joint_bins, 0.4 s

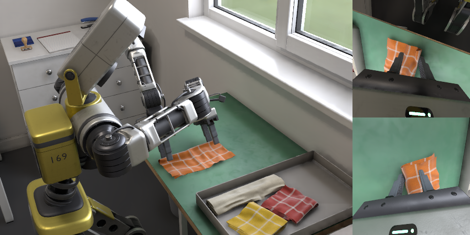R joints 95 -15 -113 55 -87 94 64, 485 35 26, 11 -41 -90, 5 -91 42, 40. L joints 114 30 -128 133 82 -33 105, 295 25 26, 2 -42 -91, -5 91 -42, 40. Torso joints 300. Base. Camera -151 -1078 875, 35 79 -50, 90 -43 -5

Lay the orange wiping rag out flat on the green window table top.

130 130 132 132 129 125 131 92 129 132 133 130 137 117 121 93 128 128 128 128
